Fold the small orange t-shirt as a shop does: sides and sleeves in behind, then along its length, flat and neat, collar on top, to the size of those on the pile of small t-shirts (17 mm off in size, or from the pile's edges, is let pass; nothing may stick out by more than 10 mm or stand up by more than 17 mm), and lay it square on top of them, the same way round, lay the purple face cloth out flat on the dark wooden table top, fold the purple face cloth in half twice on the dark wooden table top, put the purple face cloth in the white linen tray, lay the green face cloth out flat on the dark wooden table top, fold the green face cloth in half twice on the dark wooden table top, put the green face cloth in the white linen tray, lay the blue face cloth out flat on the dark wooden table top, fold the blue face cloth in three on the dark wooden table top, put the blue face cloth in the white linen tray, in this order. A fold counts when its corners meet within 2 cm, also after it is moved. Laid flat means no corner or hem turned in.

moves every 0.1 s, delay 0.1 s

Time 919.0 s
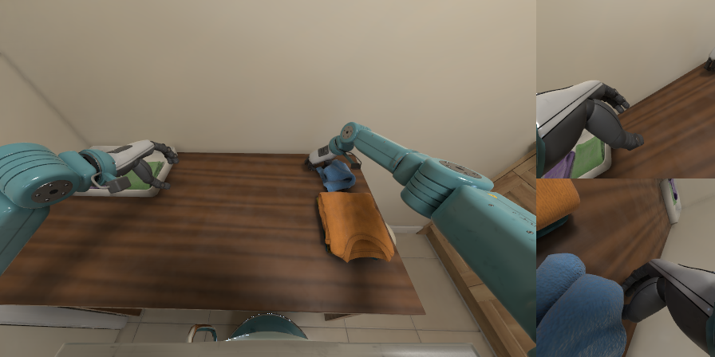C548 R554631381523591534403520512025t515528624i521567625m504569625e577562298 L437581328526593525498526404057t515489625i521417625m504417625e379579248 E500549

Rt500501500i500499500m500499500
Rt500505499i500496499m500497500
Rt501510497i499493498m500495499
Rt502516495i499489497m500494498
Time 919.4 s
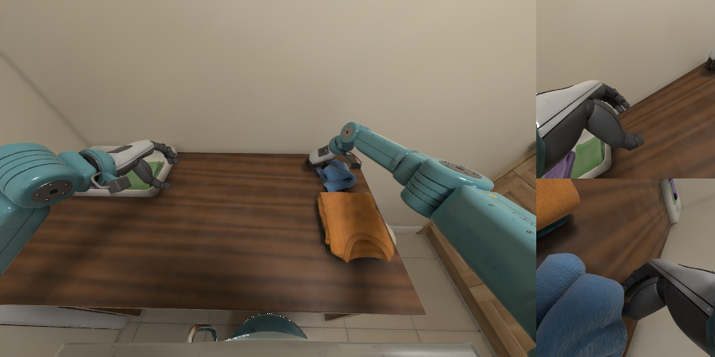C548 R554631381523591534403520512016t515533623i521563624m504566625e577562298 L437581328526593525498526404057t515489625i521417625m504417625e379579248 E500549

R501500500m500495498
Rt501508497i500494498m500496499
Rt501508497
Ri500493498m500498500
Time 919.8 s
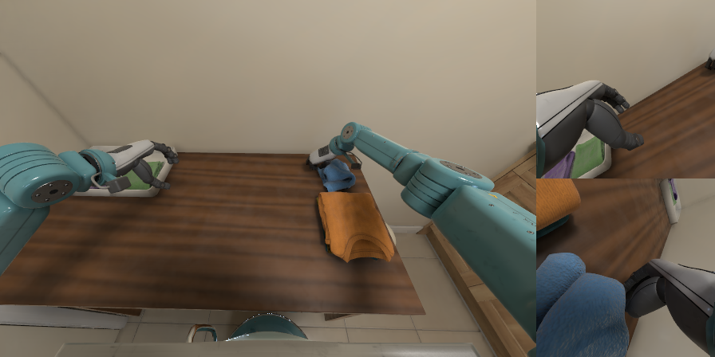C548 R554631381523591534403520512002t516542621i521557623m504560623e578562298 L437581328526593525498526404057t515489625i521417625m504417625e379579248 E500549

R501500500t501508497m500498500
Rt501509497i500492498
R501500500m500498500
R501500500t501510497i500492498
Ri499491497
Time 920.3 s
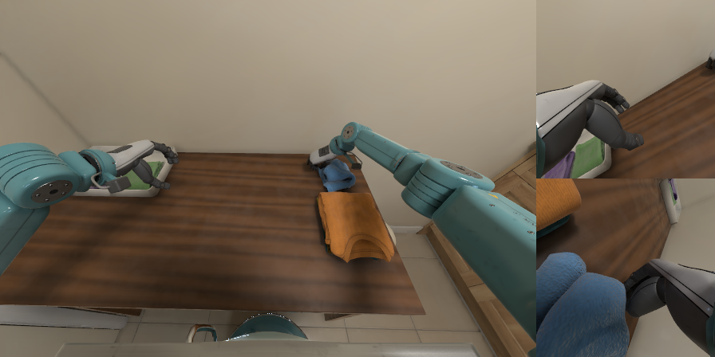C548 R554630381523591534403520512000t516542621i521557624m504557623e578562297 L437581328526593525498526404057t515489625i521417625m504417625e379579248 E500549

Rt501511496m500498500
Ri499490497
Rm500498500
Rt501511496i500489497
Rt501512496i500489496m500499500
Rm500499500
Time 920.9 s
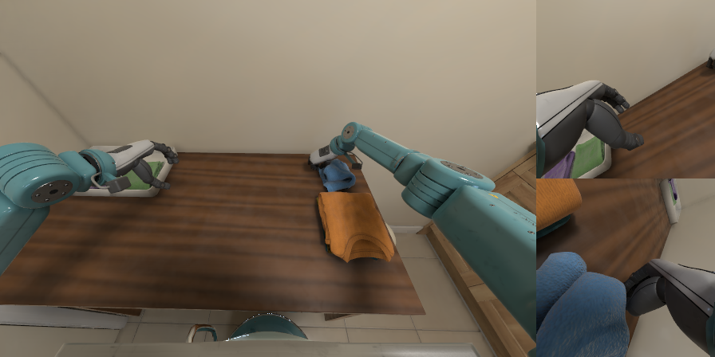C548 R555630381523591534403520512000t515543622i522557625m504554623e578562297 L437581328526593525498526404057t515489625i521417625m504417625e379579248 E500549

Rt502513495i499488495m500498499
hold
R498498500500501501500 L500500500500500499500
R493493499499503501500m500499500 L500500500500500498500
R487486498498506502500e509491501 L499500501500501497500
R481480498498508504500 L499500501500501496500
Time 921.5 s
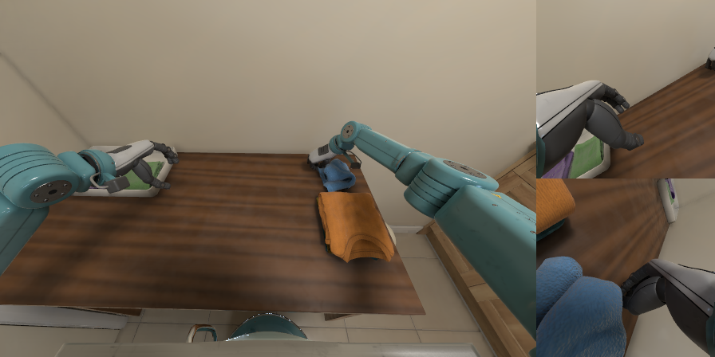C548 R552627380523592532403518516000t515544622i522556625m504553623e580560297 L437581329528593525498526404057t515489625i521417625m504417625e379579247 E500549

R479478497497509505500 L499500501499501495500
R478476497497510505500 L499500501499502494500
R477476498497512506500 L499501502500503493500
R477475499498513506500 L498502502500504493500
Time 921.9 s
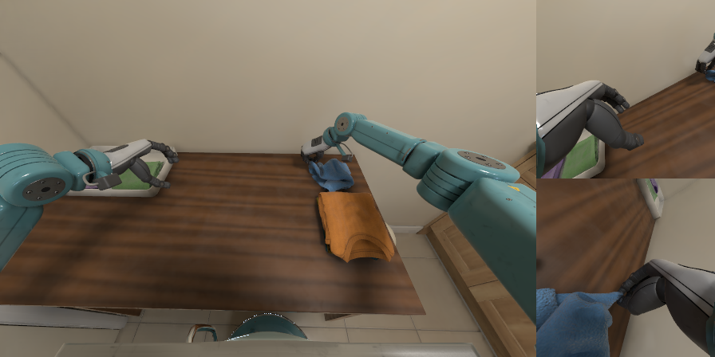C548 R544619379520594526405513528000t515544622i522556625m504553623e582557298 L437581329535591523498525403057t515489625i521417625m504417625e378579246 E500549

R478475499498513506500 L497502502500504492500
R478475499498513506500 L496503502499504492500
R478476499498514506500 L496504502499505493500
R478476499498514505500e497484504 L495504502500505493500
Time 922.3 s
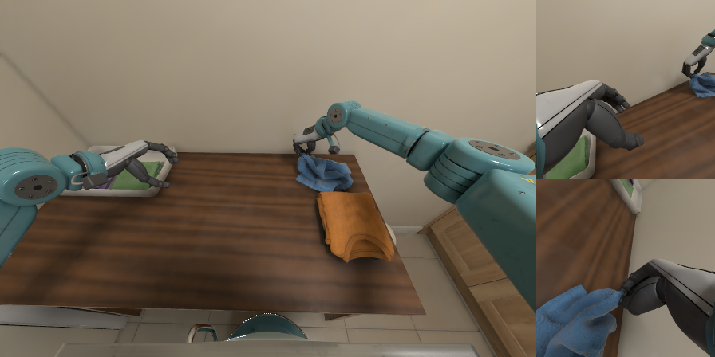C548 R533608379516597519412505547000t515544622i522556625m504553623e583551299 L436582330548586519494525403057t515489625i521417625m504417625e378580241 E500549

R478475499498514505500e496483504 L495504501500505492500
R479474499498514506500e495484504 L496504501500504492500
R480474498498513507500t502512495 L496503501500504492500
R481474497499512507500 L496503501499504492500
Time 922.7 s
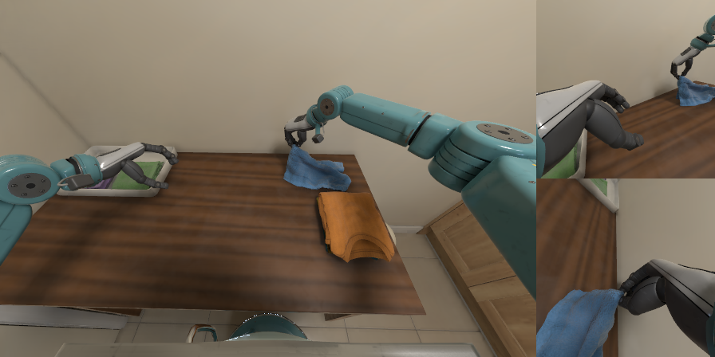C548 R524597378512598514423500564000t515544622i522556625m504553623e581544300 L435583330558580516491526404057t515489625i521417625m504417625e379582238 E500549

R481474497499511508500 L496504501499505492500
R481474497500511509500 L496504501499505492500
R482474496500511509500 L496504501499504491500
R483473494500510509500 L497503500499504491500
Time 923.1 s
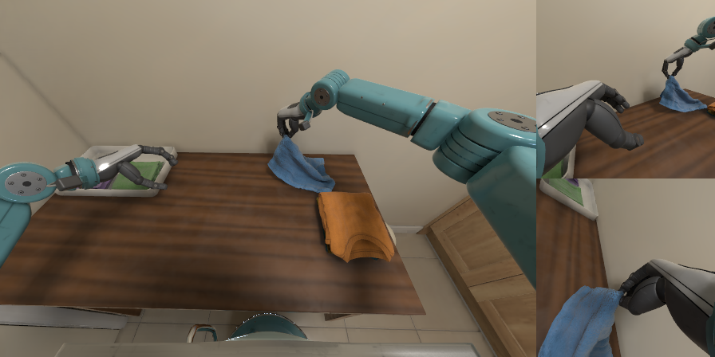C548 R516586377502599513435492575000t514545622i522556625m504553623e581540301 L434585330569572510488526404057t515489625i521417625m504417625e380584238 E500549

R483472494500510509500 L497503500499505491500
R483473494500511509500 L497503501499505492500
R483473494500511509500e499486500 L497503501499504492500
R484472493500510509500 L497503501498504491500
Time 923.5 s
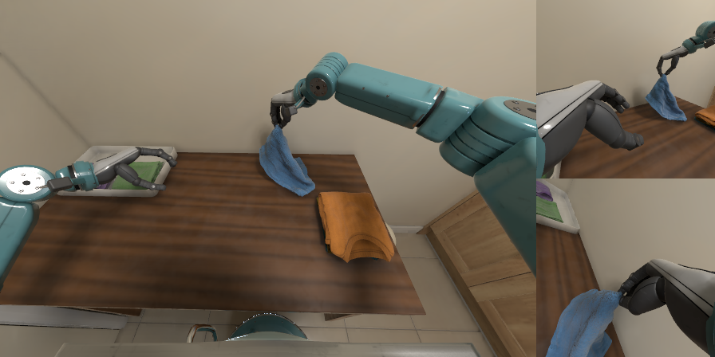C548 R509576375492599513447485583000t514545622i522555624m504553623e581537301 L433585330576564505485526405057t515489625i521417625m504417625e382586238 E500549

R486475493500509508500 L497503501499504492500
R489481494500507506500i499489496 L498503500499504494500
R493488497500505504500 L499502500499502496500
R497494499
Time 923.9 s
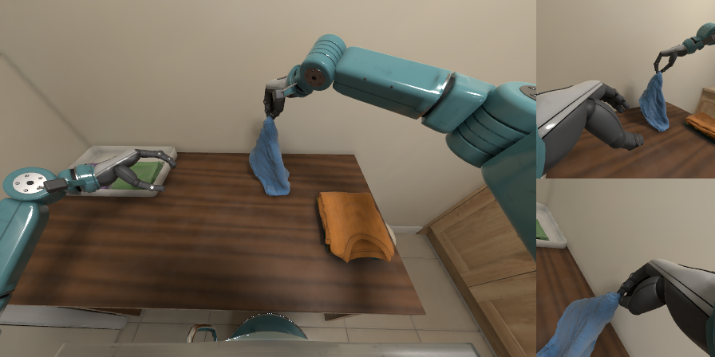C548 R504567372484598515458480589000t514546621i522554624m504553623e581533301 L432586330583556500482526405057t515489625i521417625m504417625e385589240 E500549

L500500500500500500500
Rm500498499
hold
hold
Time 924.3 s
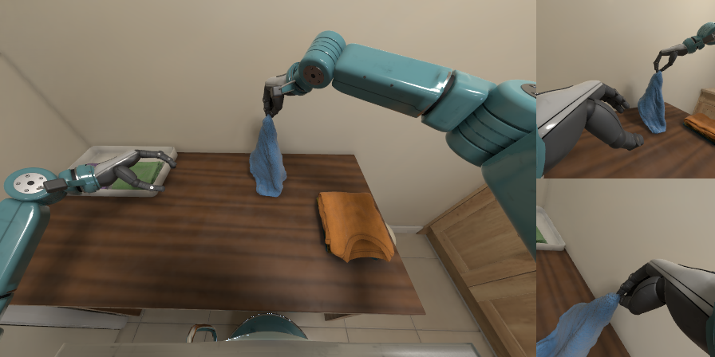C548 R503566372483597515460479589000t513546621i522553624m504553623e580532301 L432586330583555499482526405057t515489625i521417625m504417625e385589240 E500549

hold
hold
hold
hold
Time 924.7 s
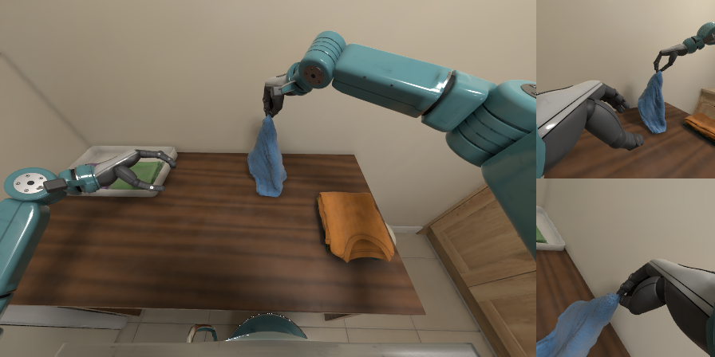C548 R503566372483597515460479589000t513547621i522553624m504553623e580532301 L432586330583555499482526405057t515489625i521417625m504417625e385589240 E500549

hold
hold
hold
hold
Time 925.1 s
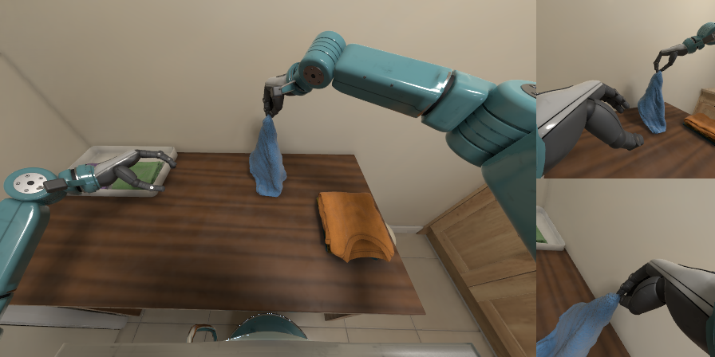C548 R503566372483597515460479589000t513547621i522553624m504553623e580532301 L432586330583555499482526405057t515489625i521417625m504417625e385589240 E500549

hold
hold
hold
R499494498500502501500
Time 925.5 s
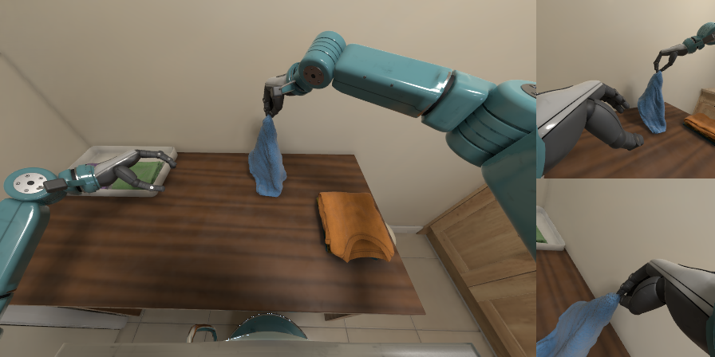C548 R503566372483597515460479589000t513547621i522553624m504553623e580532301 L432586330583555499482526405057t515489625i521417625m504417625e385589240 E500549

R499488495500505502500
R498480492500507504500
R498476490500509505500
R499474489500510505500
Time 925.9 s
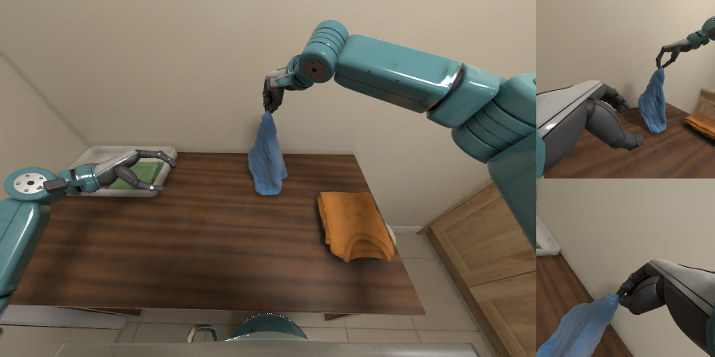C548 R502559369480597517469477592000t513547621i522552624m504554623e581529300 L432586330583555499482526405057t515489625i521417625m504417625e385589240 E500549

R499474488500510505500
R500474487500511505500e502484497
R501476486500512505500
R501477485500512505500t502492504i499503502m500502502
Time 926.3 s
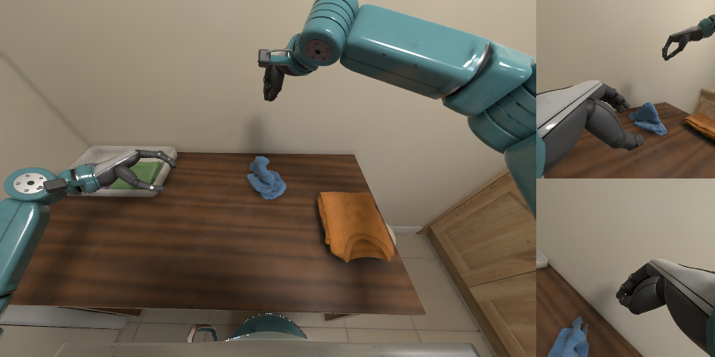C548 R502548364476595521486475596000t513548620i522551623m504554623e583523299 L432586330583555499482526405057t515489625i521417625m504417625e385589240 E500549

R501485490500508503500t502494504i499500502m500499502
Rt502496503m500498501
Rt502500501i500497500m500496500
R500500500500500500500t502505498i500495498m500498499
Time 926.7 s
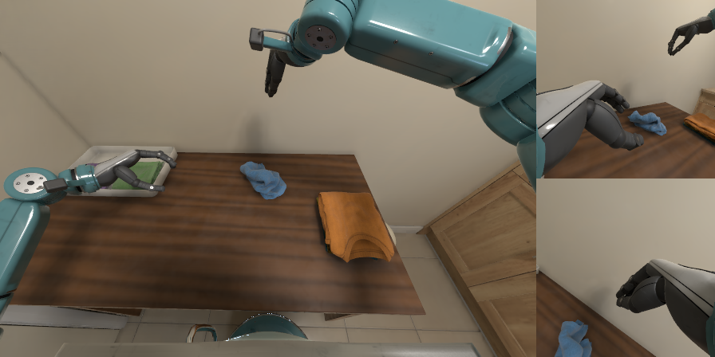C548 R502544362475594523494475597000t514542624i521552626m504553625e583521299 L432586330583555499482526405057t515489625i521417625m504417625e385589240 E500549

Rt502504499
Ri500496499
B499501500
B495507500
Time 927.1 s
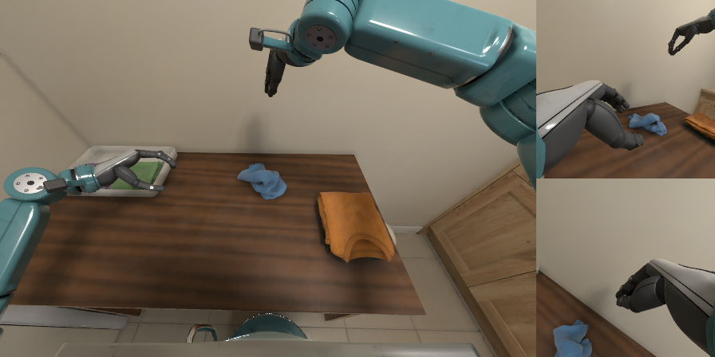C548 R502544362475594523494475597000t514543624i522551626m504552624e582521299 L432586330583555499482526405057t515489625i521417625m504417625e385589240 E500549

B488517500
B480529500
B473538500
B468545500
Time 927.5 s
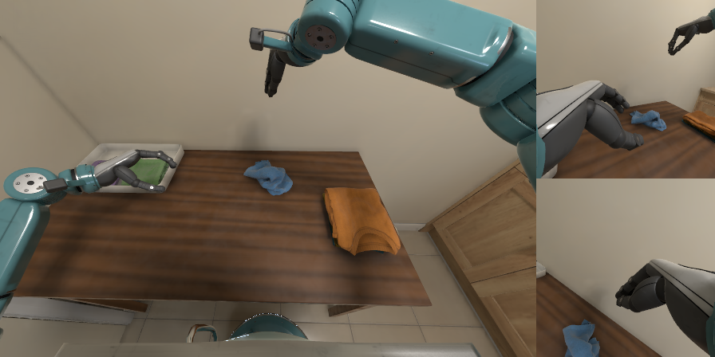C548 R502544362475594523494475597000t514542624i522551626m504552624e582521298 L432586330583556499482526405057t515489625i521417625m504417625e385589240 E500549

B465549500
B464551500
Ri499497499 B464550500
Rt501503499 B466547500
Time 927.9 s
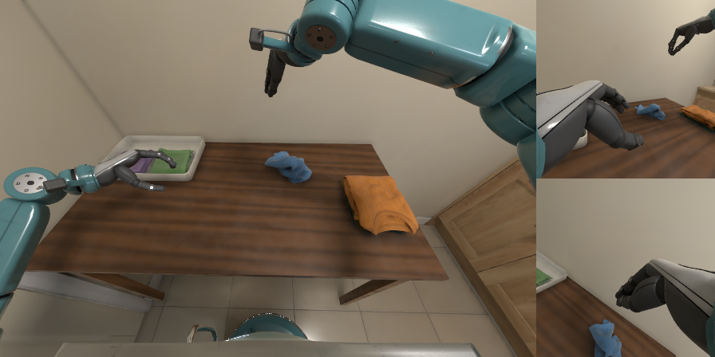C548 R502544362475594523494475597000t514542624i522551626m504552624e583521299 L432586330583555499482526405057t515489625i521417625m504417625e385589240 E500549

B471541500
Ri500497499 B477533500
B483524500
B490513500
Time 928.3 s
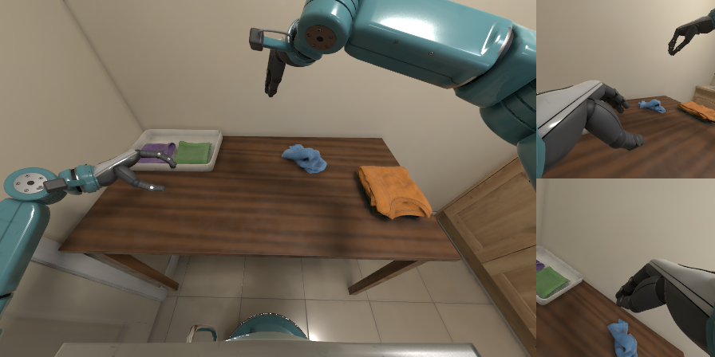C548 R503544362475594523494475597000t514542624i522551626m504552624e583521299 L432586330583555499482526405057t515489625i521417625m504417625e386589240 E500549

hold
hold
hold
hold
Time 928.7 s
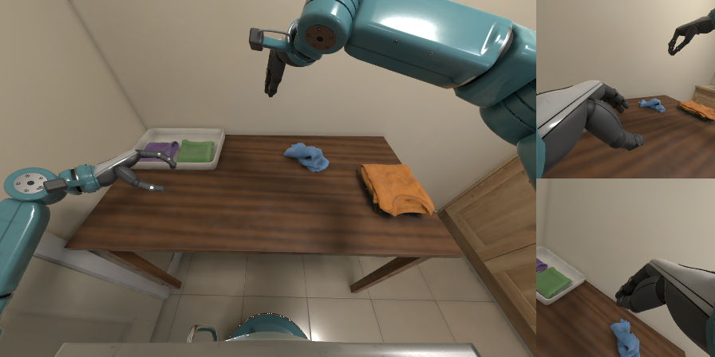C548 R502544362475594523494475597000t514542624i522551626m504552624e582521298 L432586330583556499482526405057t515489625i521417625m504417625e385589240 E500549

hold
hold
hold
Ri500498499
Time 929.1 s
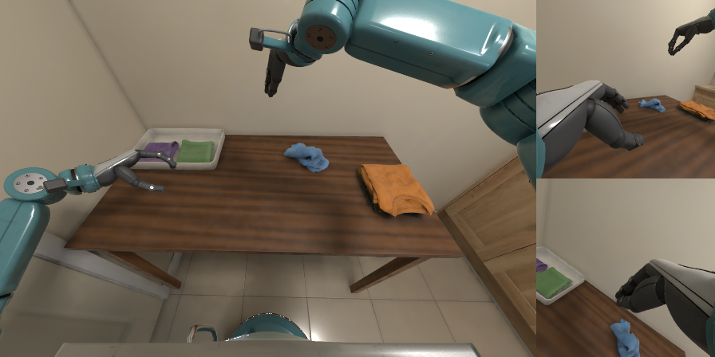C548 R502544362475594523494475597000t514542624i522551626m504552624e583521299 L432586330583555499482526405057t515489625i521417625m504417625e385589240 E500549

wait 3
Rt501503499
hold
hold
R500502499499499501500
R500506498497498502500
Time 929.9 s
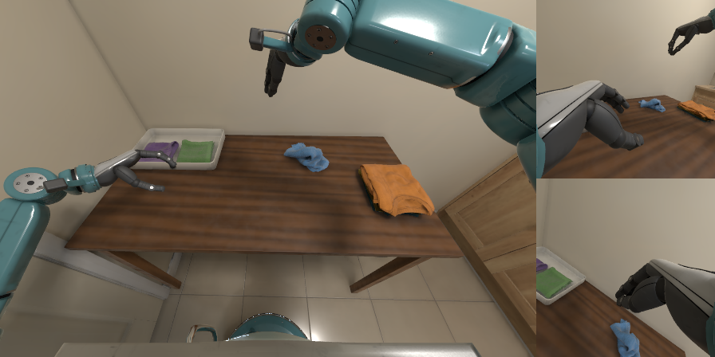C548 R502544362475594523494475597000t514543624i522551626m504552624e583521299 L432586330583555499482526405057t515489625i521417625m504417625e385589240 E500549

R500510496495497503500e505514501
R501514494494495504500e507520501
R502517492492493506500e510524500
R504519491490492508500e513528498
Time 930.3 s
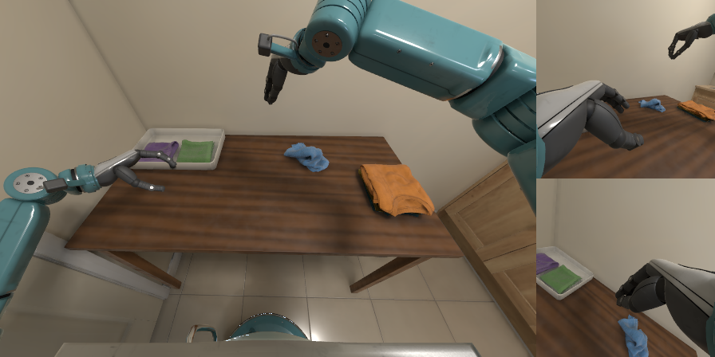C548 R502550359467594512488483598000t514543624i522551626m504552624e586529299 L432586330583555499482526405057t515489625i521417625m504417625e385589240 E500549

R506521489489492509500e513533497
R508521489490492511500e516537494
R511522488490491513500e518540490
R516522488491492514500i499497499e519542486
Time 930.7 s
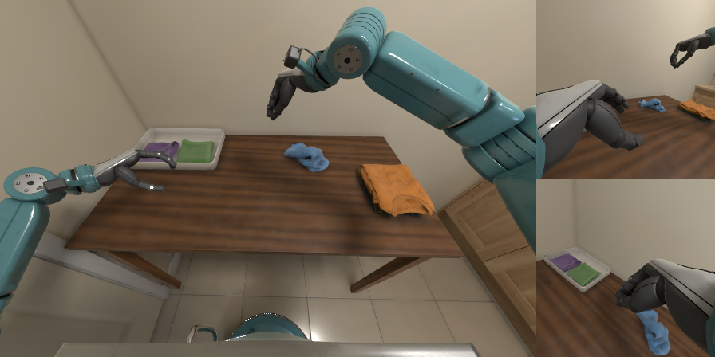C548 R505557354455589496480494598000t514543624i522551626m504552624e590539297 L432586330583555499482526405057t515489625i521417625m504417625e385589240 E500549

R521520488492493515500e520542482
R525520489493494515500e521542477
R530519490495495515500e521541473
R534519490497496515500e521538469
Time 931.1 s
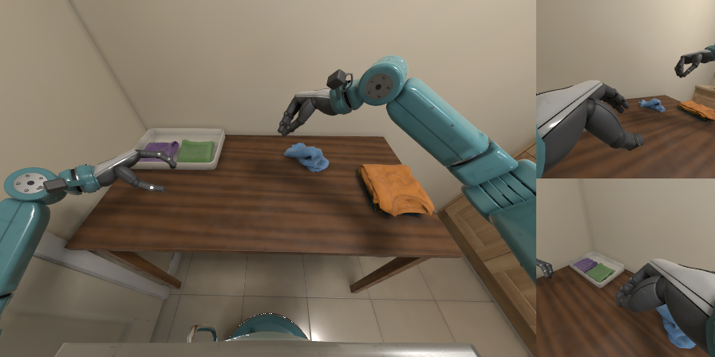C548 R515566348436575481470498595000t514543624i522551626m504552624e601561287 L432586330583555499482526405057t515489625i521417625m504417625e385589240 E500549

R538518489498498515500e522535465
R541517489500500514500e521530462
R543516489501502511500e520525461
R544515488503503509500e519520460
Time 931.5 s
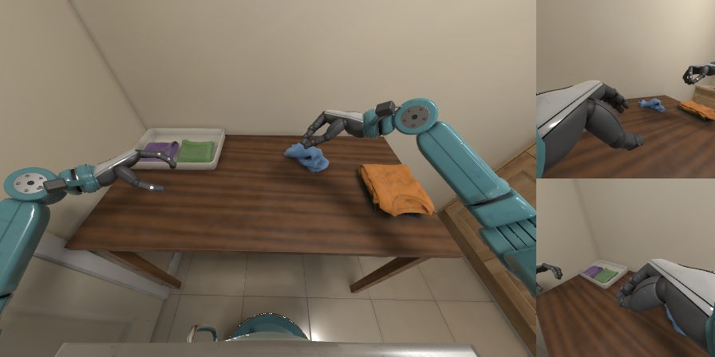C548 R531573343423561481471492595000t514543624i522551626m504552624e609574271 L432586330583555499482526405057t515489625i521417625m504417625e385589240 E500549

R543513488504504508500e519515461
R542511488504504506500e517510462
R539509487504504504500e515506465
R536507487505504502500
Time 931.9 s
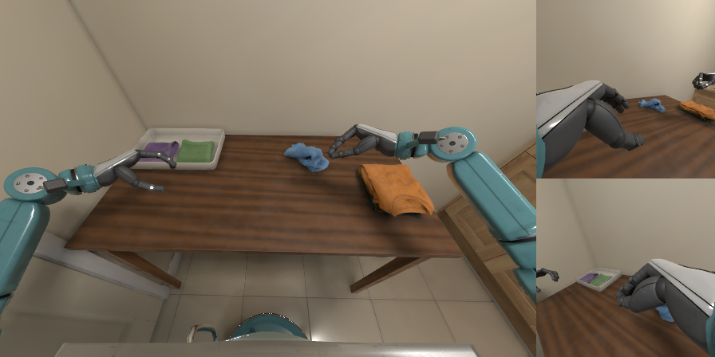C548 R548577338417554490478484596000t514543624i522551626m504552624e617579255 L432586330583555499482526405057t515489625i521417625m504417625e385589240 E500549

R531506488505504501500i500498499
R527504490504503500500
R523503491504502499500
R519501492504502499500
